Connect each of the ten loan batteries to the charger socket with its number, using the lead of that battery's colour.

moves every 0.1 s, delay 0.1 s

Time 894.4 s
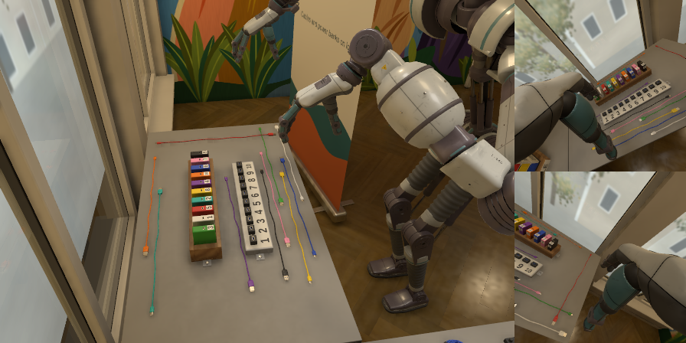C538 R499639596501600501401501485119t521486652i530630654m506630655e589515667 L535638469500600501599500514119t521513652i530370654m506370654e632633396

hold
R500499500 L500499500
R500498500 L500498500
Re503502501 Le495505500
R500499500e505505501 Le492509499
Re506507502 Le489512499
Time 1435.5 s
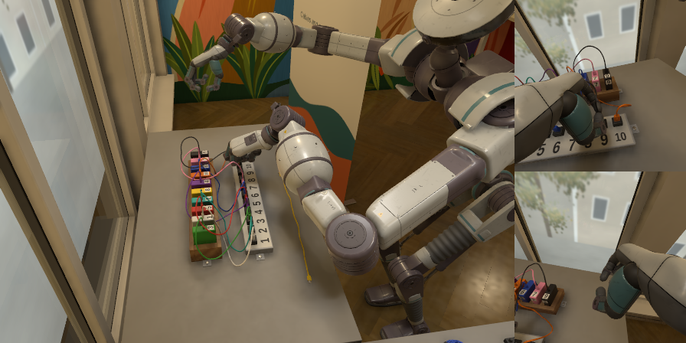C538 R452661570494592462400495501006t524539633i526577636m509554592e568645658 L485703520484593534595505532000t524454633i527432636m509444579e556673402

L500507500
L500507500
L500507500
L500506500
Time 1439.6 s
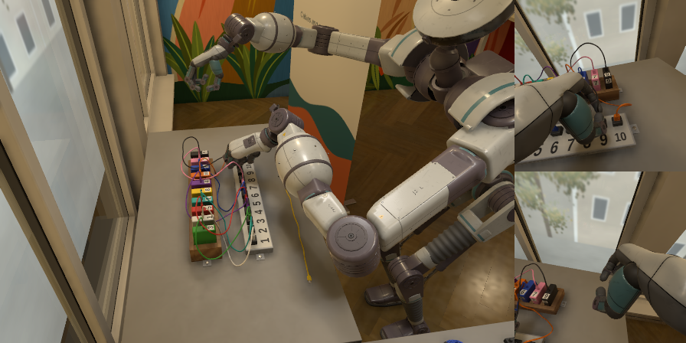C538 R452661570494592462400495501006t524539633i526577636m509554592e568645658 L485703520485593535595504531000t524454634i528434636m509446593e556674401

Lt502481489i503518488m500501496
Lt504473483i505524481
Lm500500496
L500502500m500500496
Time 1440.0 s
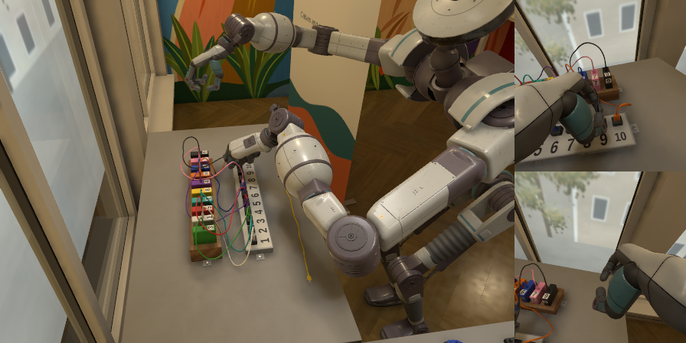C538 R452661570494592462400495501006t524539633i526577636m509554592e568645658 L485703520485593535595504531000t525452633i528436635m509446589e556674401

L499505500501500500500i505522483m500500496
L499508500m500500496
L499511499m500500496
L499513500m500500496
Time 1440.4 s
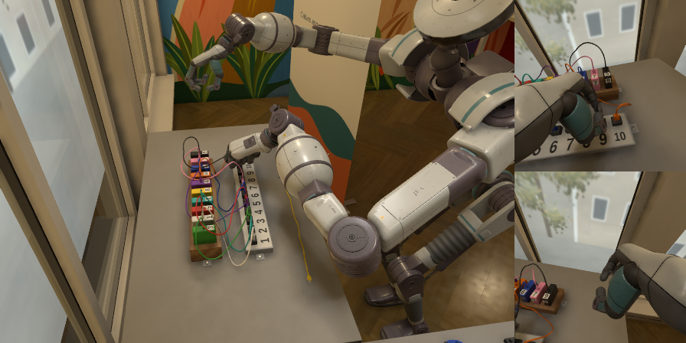C538 R452660570494592462400494501006t524539633i526577636m509554592e568645658 L485704520484592536595504531000t525452632i528436635m509446584e557675401

L499514500m500500496
L499514500m500499497
L499512500i505522484
L499514500m500498499
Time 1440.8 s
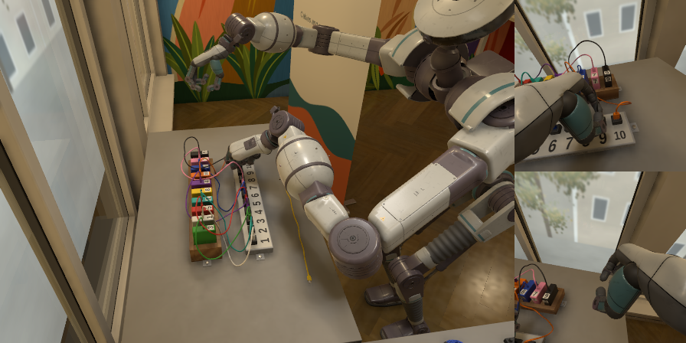C538 R452660570494592462400494501006t524539633i526577636m509554592e568645658 L485705520484592536595504531000t525452632i528436634m509445580e557676401

L498515500
hold
hold
Ri500499500 L498508500t504476486i505521485
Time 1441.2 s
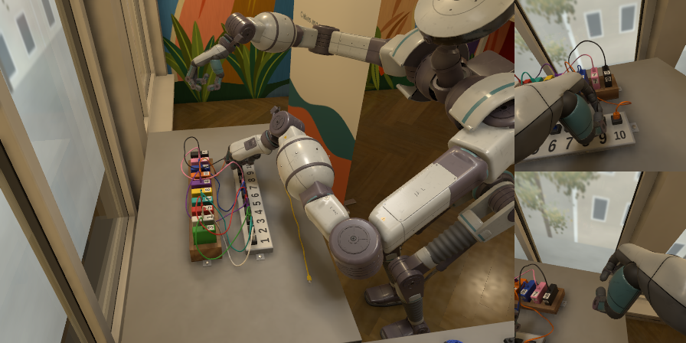C538 R453660570494592462400494501006t524539633i526577636m509554592e568645658 L485705520484592536595504531000t525452632i528436634m509444579e558676401

Rt500501500 L498502500t502485492i502511492m500501504
L498501500t500501499i499494499m500502509
Lt500510502i498485501m500499509
L499500499t500512502i498483501m500501510
